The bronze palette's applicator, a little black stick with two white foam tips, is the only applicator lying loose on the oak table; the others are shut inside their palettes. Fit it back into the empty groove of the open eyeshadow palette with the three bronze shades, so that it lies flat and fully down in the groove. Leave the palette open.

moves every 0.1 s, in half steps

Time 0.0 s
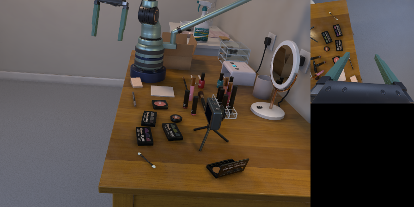C527 R465553462490596474403496524080

R500500500500500500496
R517506495500494500500
R544514487500486500490
R568524480499478502500
R584534476497474500494
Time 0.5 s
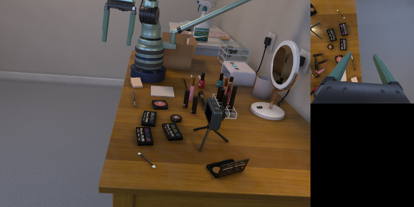C527 R475557459493596473401496512064

R594542473497470500500
R597544473497470500494
R600548476497470500500
R603550475497470500494
R600552476497472500500
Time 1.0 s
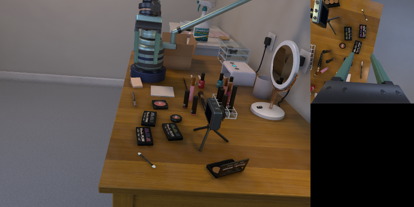C527 R500570452500595470401495484052

R597556476497474500493
R596558477497474500500
R595560475497476500494
R593562475497478500500
R590564475497478500494
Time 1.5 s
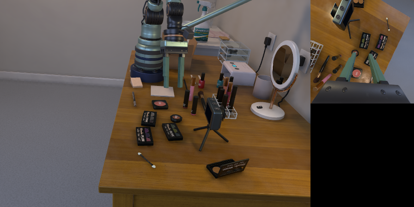C527 R524586445507595469408494462033

R586566474496480499500
R578568474496482499497
R567562475497486500500
R550554476498490499500
R534544481
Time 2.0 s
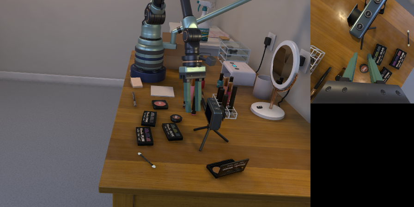C527 R540603437511594469414494450030

R521532486498498499500
R510518490498498499500
R504508495498498499497
hold
R500500500500500500497
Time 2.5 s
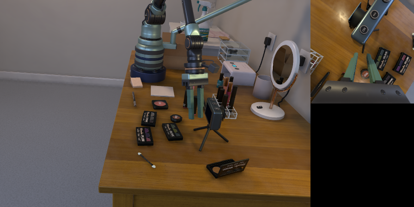C527 R542606436512594468414493449027

hold
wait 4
R503514490500500500497
R506526479500500500493
R505532481
R504530485
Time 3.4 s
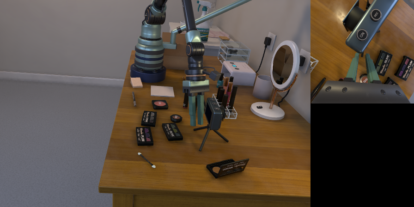C527 R543612432511594468414493449020

R502524491
R501516496
hold
hold
R500500500500500500486
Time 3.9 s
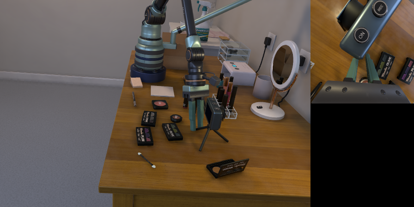C527 R544615431512594468414493449020

hold
hold
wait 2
R500500500500498500497
hold
R499500502500500500500
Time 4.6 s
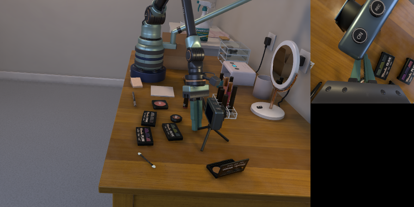C527 R544615431512594468414493449007

hold
hold
R497500503
R495500509
R493500515
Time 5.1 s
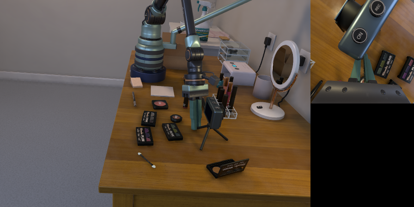C527 R543615433512594468414493449007

R493500518
R492500519
R491500521
R492500519
R493500518
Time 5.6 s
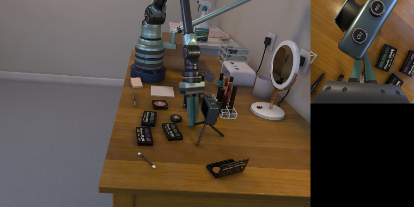C527 R541615438512594468414493449007

R494500513
R495500509
hold
R499500502500500500519
hold
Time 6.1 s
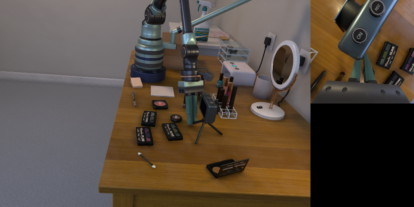C527 R541615440512594468414493449007

hold
hold
hold
hold
R496486502499498502500
R491470505496494502500
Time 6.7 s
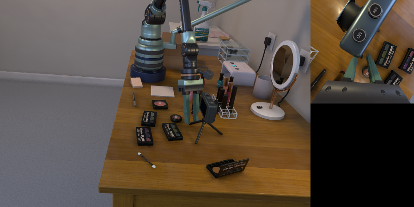C527 R540613440512594467415492448026

R481458508496494502500
R470450502497496503500
R453452482496498505500
R439460464496500505500
R431472449498502506500
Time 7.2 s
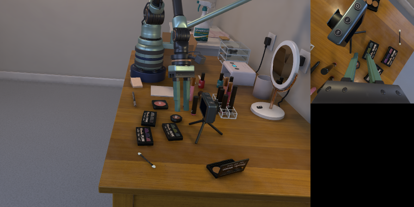C527 R528601436509593464416487447026

R427484438498502506500
R428492433499502507500
R429496432499500507500
R429500429499498507500
R432502429499498507500
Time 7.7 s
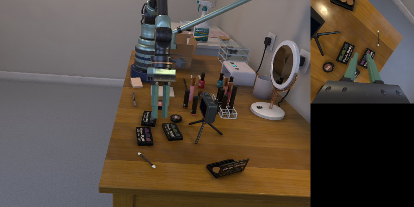C527 R509599418502593464417482447026

R438506431501498506500
R445508437502496507500
R456510446502496504500
R469512456502496504500
R482514468500496503500
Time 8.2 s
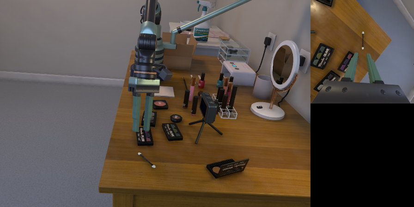C527 R498602403499594467420479443026

R494514479499496502500
R498508490
R498502496
R501500498500500500500
hold
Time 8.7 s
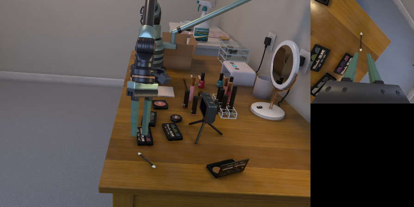C527 R497604401499594467421479442026

hold
hold
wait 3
R505510491504498501496
R511520480510498500492
R516528474513498500500
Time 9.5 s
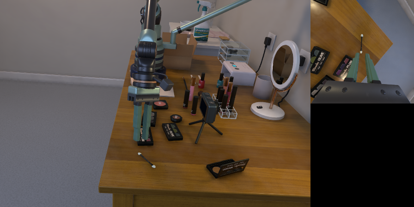C527 R499607398500596471422482440018

R516530471513498500496
R513532477510498500500
R512532482510498500500
R509528486508498499500
R505524491507498501500
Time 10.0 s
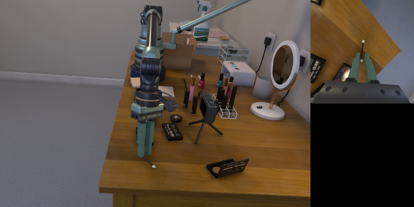C527 R502615393500598482423488437014

R502518494
R501512498503500500500
hold
hold
hold
R501506498500500500497
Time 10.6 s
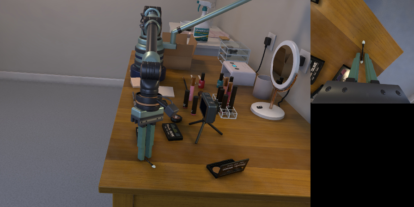C527 R502616393500599484423490437014

hold
hold
R500504497497500500497
hold
R497504497497500500497
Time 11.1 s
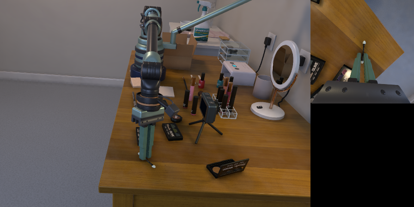C527 R502617393500599484423490437009

hold
hold
hold
hold
R505488497496490502500
R514470496489478504500
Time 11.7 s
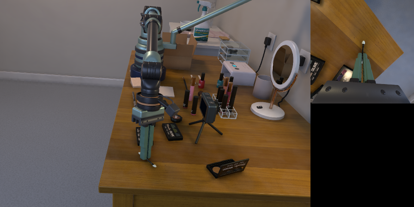C527 R503616393500598483425489434004

R532456495485464506500
R554452497482452509500
R573458495483442512500
R589464495483434515500
R598474494485432516500
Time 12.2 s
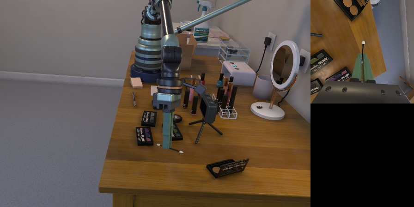C527 R519605391504595468466471411004

R602482495486432517500
R599492496490434518500
R595500495493438518500
R581508496496448515500
R565514499497458513500
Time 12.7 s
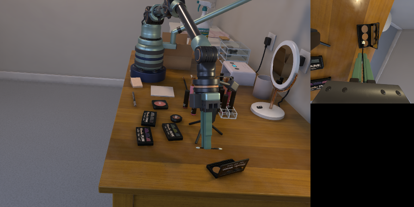C527 R544603389509593465526463411004

R544516500498470509500
R527512499499482504500
R514508499499492502500
R506504499500496500500
R503502500
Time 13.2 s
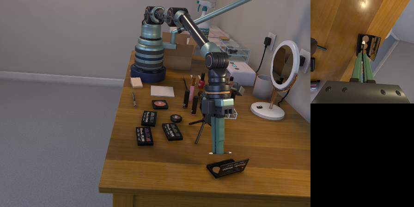C527 R551606389511593466542464417004

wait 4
R500500500500500500500
hold
hold
R503506503
R509514505
R510520503
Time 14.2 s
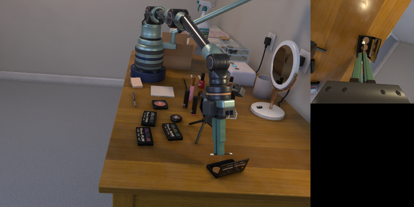C527 R552607389511593466543465417004

R507522504500498500500
R506520502
R503518500
R500516500
R500512500
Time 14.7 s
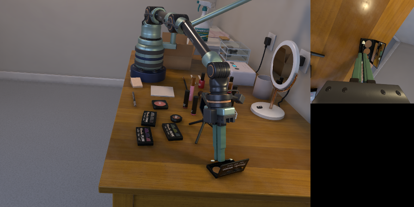C527 R553613390511593466543465417003

R500508500503502500500
hold
R500502500
hold
hold
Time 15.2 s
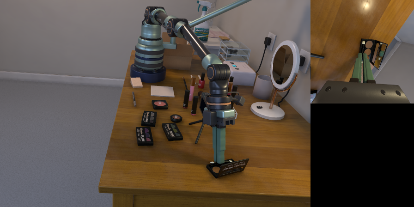C527 R553614390511594467543466416003

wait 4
R500500500498500499506
hold
hold
hold
R500494500
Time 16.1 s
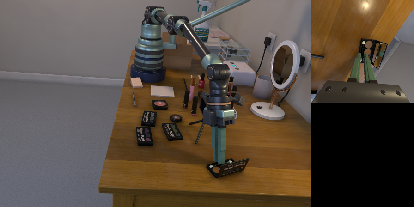C527 R553614390511593466542465417009

R499482502
R497468503500500500508
R496456507
R496448512502500501515
R493440518
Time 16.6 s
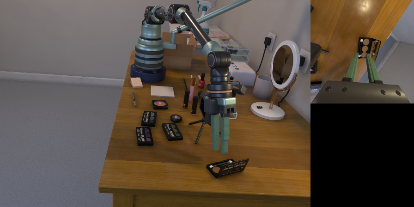C527 R552604391511594466542465417024

R492442522500502500504
R492450522
R493464518
R494474513
R496484507
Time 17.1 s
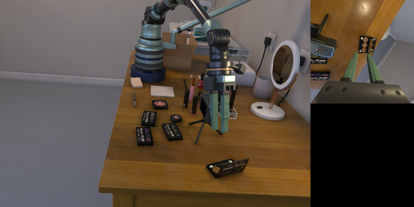C527 R551592396511593466542465416028

hold
R500500500502500501503
hold
R500500500500500500500
hold
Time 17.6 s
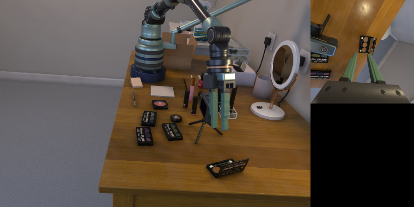C527 R550591397511594467542465416031

hold
hold
hold
hold
hold
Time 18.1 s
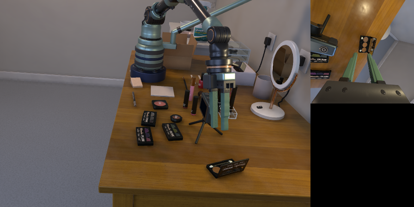C527 R550591397511594467542465416031

hold
hold
hold
hold
hold
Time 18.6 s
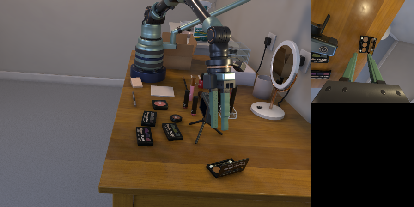C527 R550591397511594467542465416031

done
